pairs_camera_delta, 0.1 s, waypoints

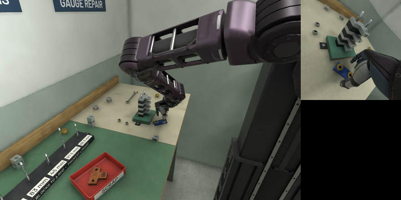R 50 85 825, -2 88 47, -37 -44 82, 39, tips 13 4 105, 13 74 106, 5 37 62, -9 34 55, -18 33 50. Base. Camera 1344, 2 -88 -47

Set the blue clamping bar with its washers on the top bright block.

position x=-2 y=+7 z=+3 rotation rx=+0.0 ry=-0.1 rz=+0.3 grip=-11 thumb thumb_x=+0 thumb_y=+7 thumb_z=+0 index index_x=+0 index_y=-6 index_z=+0 middle middle_x=+0 middle_y=+0 middle_z=+0 ring ring_x=+0 ring_y=+0 ring_z=-1 little little_x=+0 little_y=+0 little_z=-1 | base forward=+0 left=+0 turn_left=+0.1
